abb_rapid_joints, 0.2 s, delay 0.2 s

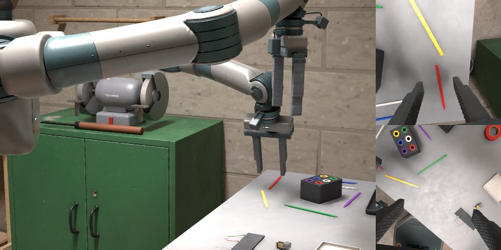R joints 100 19 -83 69 -85 103 -128, 714 -111 280, 0 0 -100, 0 -100 0, 128. L joints 90 14 -104 69 77 -86 116, 761 139 58, 17 29 -94, -86 52 0, 56. Torso joints 717. Camera 244 -1498 510, 16 97 -19, 99 -17 0
T_ROB_R: MoveAbsJ [100.4,18.7,-82.5,68.9,-84.7,103.5,-128.5], vmax, fine, tool0;
T_ROB_R: g_MoveTo 128.0;
T_ROB_L: MoveAbsJ [90.4,14.0,-104.1,69.3,76.9,-85.5,116.3], vmax, fine, tool0;
T_ROB_L: g_MoveTo 55.6;
Set_torso [716.5];

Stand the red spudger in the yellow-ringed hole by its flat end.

T_ROB_L: MoveAbsJ [88.7,14.6,-104.5,68.6,75.3,-83.6,116.0], vmax, fine, tool0;
T_ROB_L: g_MoveTo 16.6;
